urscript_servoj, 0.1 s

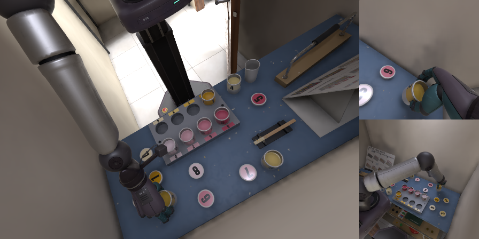R joints 41 73 18 71 42 8 -80, 645 -265 113, 0 -1 -100, 100 -3 0, 48, tips 15 13 124, 24 76 126, 6 77 125, -10 42 56, -22 41 51. Torso joints 875. Base. Camera 733 -88 697, -47 -2 -88, 43 87 -25
servoj([0.7163, 1.2784, 0.3064, 1.2436, 0.7412, 0.1375, -1.3922])
rq_move(128)
set_thumb([0.015, 0.013, 0.124])
set_index([0.024, 0.076, 0.126])
set_middle([0.006, 0.077, 0.125])
set_ring([-0.010, 0.042, 0.056])
set_little([-0.022, 0.041, 0.051])
set_torso([0.875])
set_base([0.000, 0.000, 0.0000])

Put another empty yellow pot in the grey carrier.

servoj([0.8131, 1.1517, 0.4141, 1.4587, 0.6975, 0.0961, -1.4661])
rq_move(167)
set_thumb([0.018, 0.043, 0.118])
set_index([0.022, 0.059, 0.122])
set_middle([0.006, 0.062, 0.121])
set_ring([-0.010, 0.043, 0.056])
set_little([-0.022, 0.042, 0.051])
set_base([0.000, 0.000, -0.0001])
